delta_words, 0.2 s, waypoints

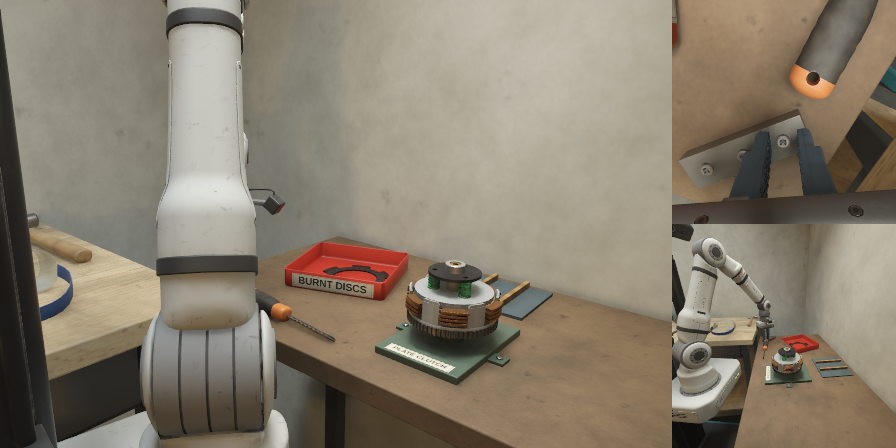R -178 356 915, 0 100 0, -19 0 -98, 20. Camera 384, 0 26 96, 100 -2 0

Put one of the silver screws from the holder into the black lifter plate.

R right 0 close 20
